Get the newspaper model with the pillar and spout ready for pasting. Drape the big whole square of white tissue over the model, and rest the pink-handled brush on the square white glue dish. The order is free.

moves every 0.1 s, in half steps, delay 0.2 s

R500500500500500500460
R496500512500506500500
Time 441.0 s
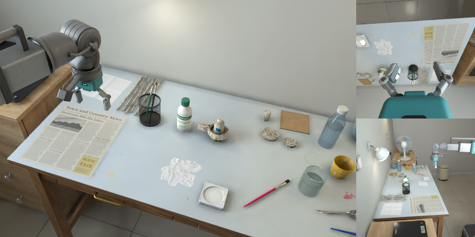C543 R447638410500600500406500533070e431589392

R492500528500514500500
R487500547500522500500
R483500563500530500500
R482500574500534500500
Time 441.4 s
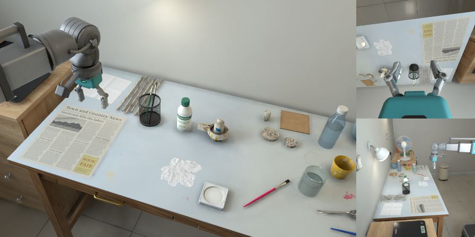C543 R445638418500600500411500545048e430589397

R481500576500534500500
R479500575500534500500
R480500573502536501500
R480500573502536501500
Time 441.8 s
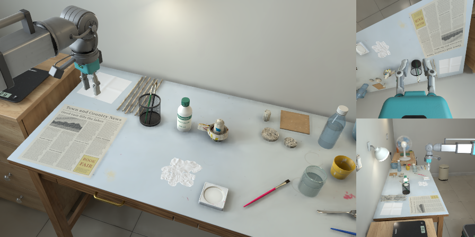C543 R441638435500600499426500567030e427589413

R480500573500536500500
R479500575500536500500
R481500576500534500500
R482500574502534501500
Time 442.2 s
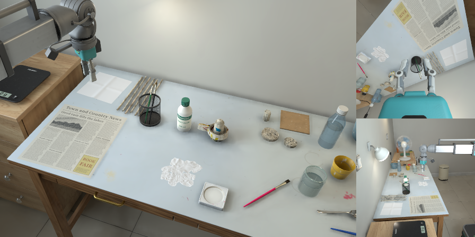C543 R437638449500600500444500583030e425589428

R480500573502536501500
R480500573500536500500
R480500573500536500500
R480500573500536500500
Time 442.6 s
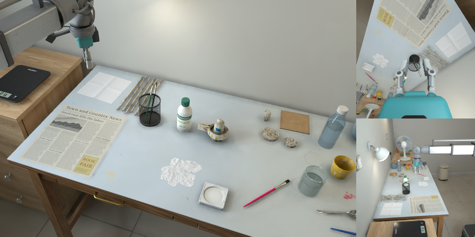C543 R432638468500600500472500596030e422589444

R480500573500534500500
R481500576502534501500
R481500576503536499500
R480500573500536500500
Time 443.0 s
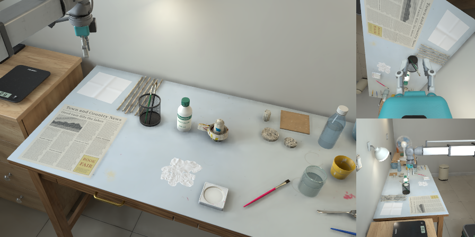C543 R429638482500600500495500600030e419589460

R480500573500536500500
R480500573500534500500
R480500573500534500500
R482500565500532500500
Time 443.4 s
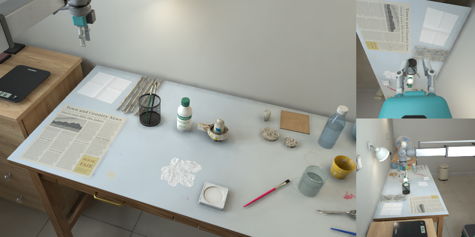C543 R424638499500600500522500597030e415589477

R487500552502524501500
R492498529502514501500
R497498510
hold
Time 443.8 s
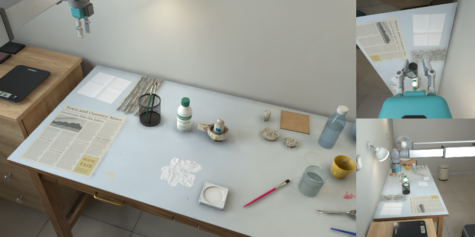C543 R421638510500600500540500592030e413589488

hold
R501500498
R501504498
R500514500e500514500
R500524500e499524502
R500532500e499534502
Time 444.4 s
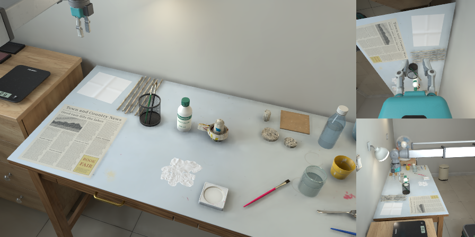C543 R421638510500600500540500591030e413590488

R500540500e500538500
R500548500e500542500
R500556500e500544500
R500556500e500542500
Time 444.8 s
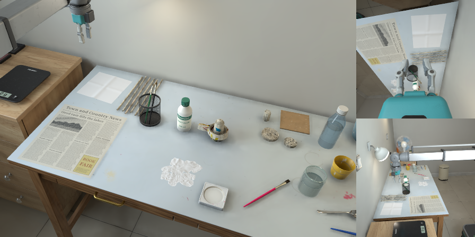C543 R421646511500600500540500591030e413599488

R500556500e500542500
R500554500e500542500
R500556500e498542499
R500556500e498542499
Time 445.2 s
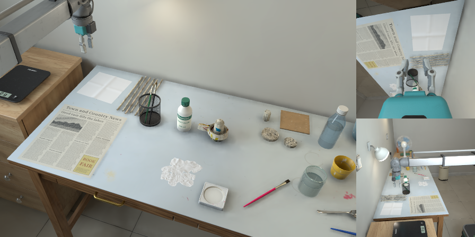C543 R421658511500600500540500592030e413609488

R500556500e498542499
R501556498e498542499
R501556498e498542499
R500556500e500542500
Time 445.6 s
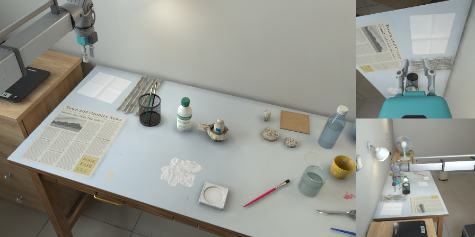C543 R421668511500600500540500592030e413619488

R500554500e499542502
R500556500e498542499
R500556500e498542499
R500556500e498542499
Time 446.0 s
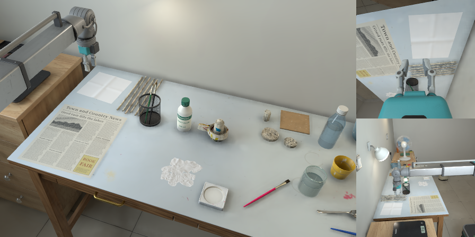C543 R421676511500600500540500592030e413629488

R500556500e498542499
R500556500e498542499
R500556500e498542499
R500554500e498542499
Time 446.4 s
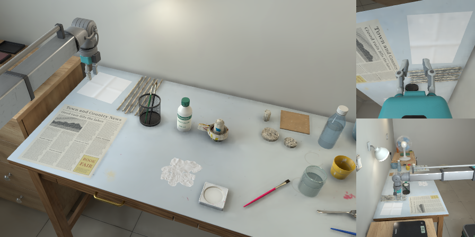C543 R421688511500600500540500592030e413639488

R500552500e498542499
R501546498e498542499
R501538498e498538499
R500524500e498524499
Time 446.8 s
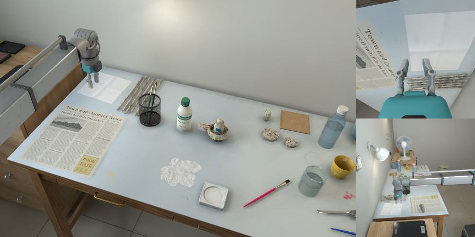C543 R421696511500600500540500592030e413649488

hold
hold
hold
R502500505
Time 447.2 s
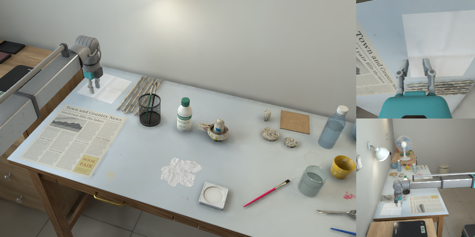C543 R421701511500600500540500592030e413652488

R504500509501498498500
R503500506
hold
hold
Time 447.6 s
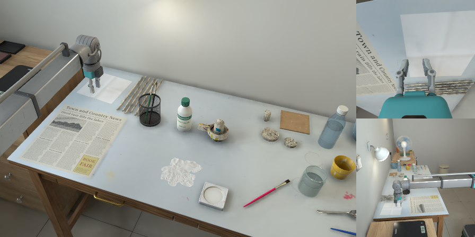C543 R422701512500600500540499592030e413652489

R500504500
R500518500e501518503
R500530500e501532503
R500534500e502534501
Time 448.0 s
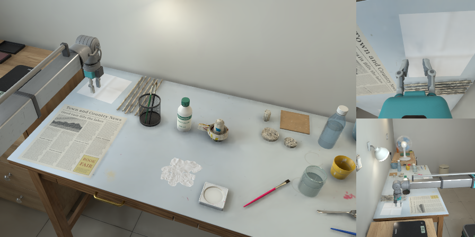C543 R422703512500600500540499592030e413654489

R500526500e501526503
hold
hold
hold
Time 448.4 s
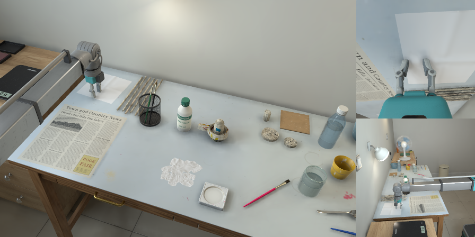C543 R422707512501600501540499592031e413659489

hold
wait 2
R499506502
hold
hold
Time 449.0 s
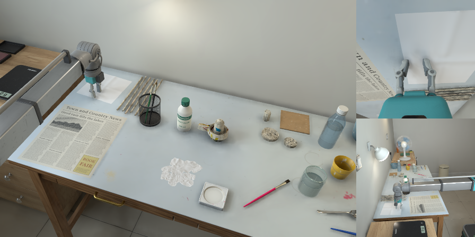C543 R422707512501600501540499592031e413659489

R501504503
hold
R501504503497500501490
R501504503497500501490
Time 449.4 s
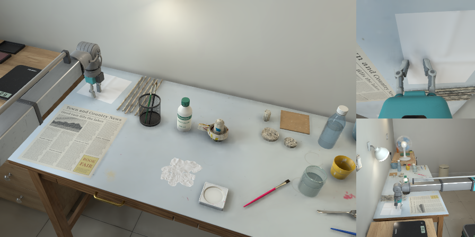C543 R422707512501600501540499592031e413659489

R501504503499500502490
R500506500499500502490
R501506503498500499490
R503506504498500499490
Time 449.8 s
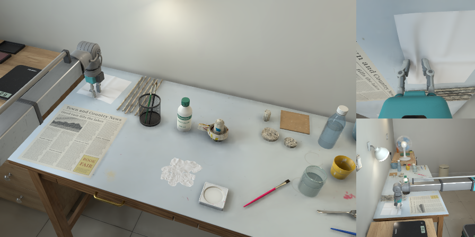C543 R422707512500600501540499592022e413659489

R502506505500500500492
R502508505500500500494
hold
hold
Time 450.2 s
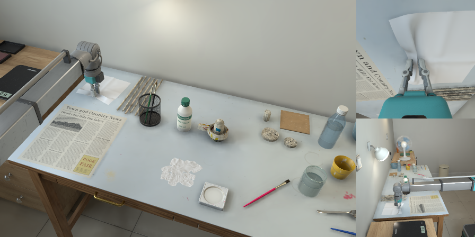C543 R422707511500600501539499592008e413659489

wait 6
R502506505
hold
hold
hold
hold
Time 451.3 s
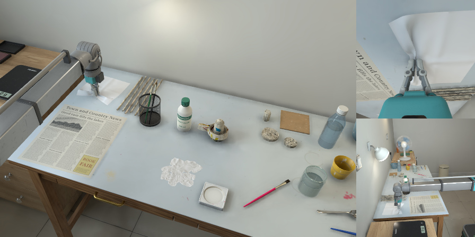C543 R422707511500600500539500592002e413659489

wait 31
R502504505
R502494505e500488500
R502480505e500474500
R500462500e500462500
R499448497e500458500
R500442500e500456500
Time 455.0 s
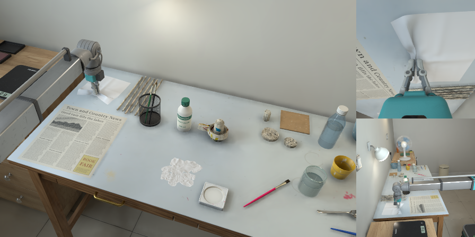C543 R422702512500600500539500592002e413654489

R500442500e500456500
R500440500e500456500
R500444500e500458500
R500442500e500458500
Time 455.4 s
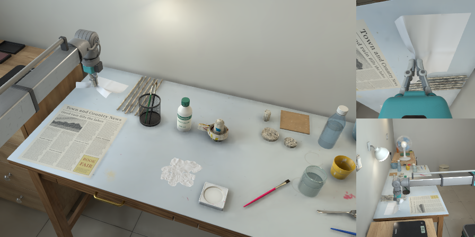C543 R422692512500600500539500592002e413644489

R500444500e500458500
R500444500e500458500
R500442500e500458500
R500442500e500458500
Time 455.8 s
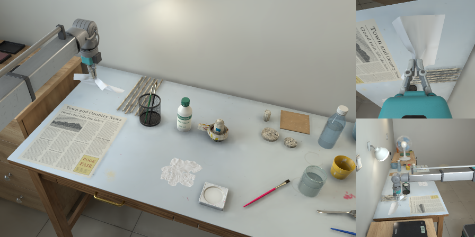C543 R422683512500600500539500592002e413634489

R501444498e500458500
R501448498e500458500
R500456500e500458500
R500470500e500472500
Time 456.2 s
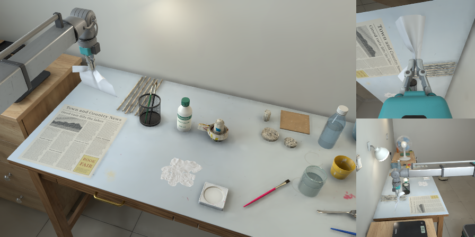C543 R422673512500600500539500592002e413624489

hold
hold
hold
hold
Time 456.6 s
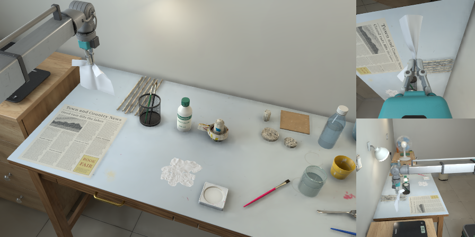C543 R422669512500600500539500592002e413620489

hold
hold
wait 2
R500500491505496498500
R499498479513488496500
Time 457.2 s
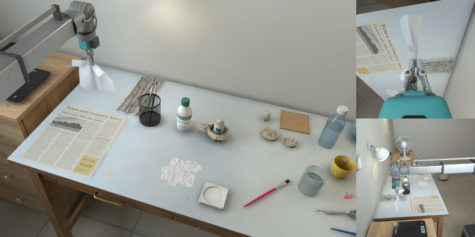C543 R422669512500600500539500592002e413620489

R501496467519482494500
R503494459524478492500
R503492454526476493500
R504490453525474495500
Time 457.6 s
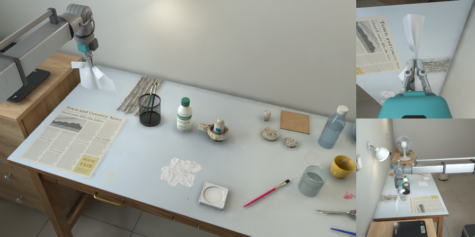C543 R422669506504599514527485595002e412620476

R507490452524472497500
R510488446522472498500
R512490441517470498500
R515492440512466499500
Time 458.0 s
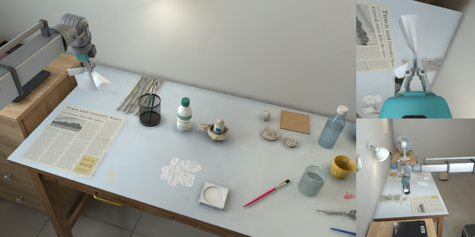C543 R424667494502595533507467594002e413620456

R519496438508464502500
R521498437504464502500
R524498436500464500500
R526498437500464500500
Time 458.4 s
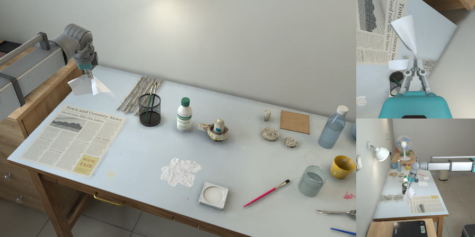C543 R427666482493592538485461591002e420621440

R529500436500464500500
R534500439500464500500
R535500441500464500500
R537500442498464499500
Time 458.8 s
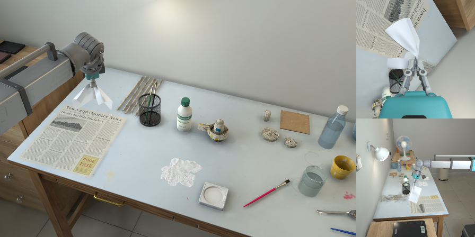C543 R434665466482592535458461582002e430621429

R540500444498464499500
R542500445500464500500
R543500448500462500500
R546500450498462499500
